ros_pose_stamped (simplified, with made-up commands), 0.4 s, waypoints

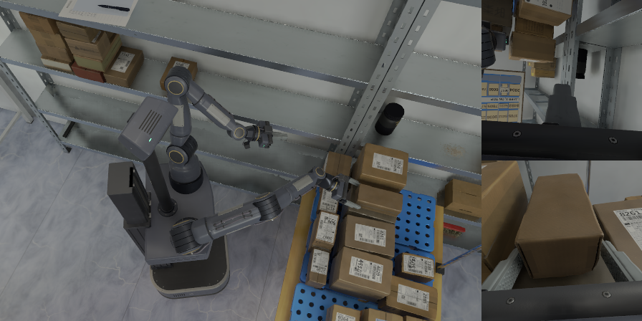R 817 -63 1041, 87 -35 -34, -37 -93 0, 97. L 510 190 1176, 94 0 -34, 0 100 -1, 0. Base. Camera 189 -682 2583, 7 48 -87, 99 -11 2
right_pose: {position: {x: 0.8172, y: -0.0634, z: 1.0408}, orientation: {x: 0.804, y: -0.154, z: 0.563, w: 0.110}}
right_gripper: {position: 0.0965}
left_pose: {position: {x: 0.5096, y: 0.1900, z: 1.1759}, orientation: {x: -0.003, y: 0.818, z: -0.002, w: 0.576}}
left_gripper: {position: 0.0000}
base: {forward: 0.0000, left: 0.0000, turn_left: 0.000}

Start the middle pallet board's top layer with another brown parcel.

right_pose: {position: {x: 0.7644, y: -0.0419, z: 1.0705}, orientation: {x: 0.804, y: -0.155, z: 0.563, w: 0.112}}
left_pose: {position: {x: 0.5097, y: 0.1897, z: 1.1759}, orientation: {x: -0.003, y: 0.818, z: -0.002, w: 0.576}}
left_gripper: {position: 0.0004}
